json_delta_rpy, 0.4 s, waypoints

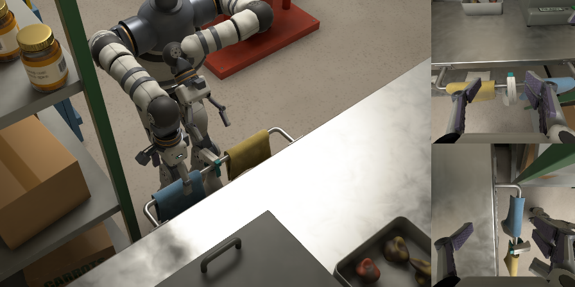R 510 -311 1017, 0 0 -100, -100 0 0, 110. L 418 -126 986, 76 -3 -65, -4 -100 0, 84. Camera 1198 -656 2027, -53 37 -76, 60 80 -3

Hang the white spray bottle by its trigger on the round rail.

{"right": {"position": {"x": -0.1, "y": 0.2, "z": -0.6}, "rotation": {"roll": -0.1, "pitch": 0.1, "yaw": 0.0}}, "left": {"position": {"x": 3.0, "y": 42.6, "z": 49.0}, "rotation": {"roll": 0.3, "pitch": 7.4, "yaw": -4.6}, "grip": 0.75}}
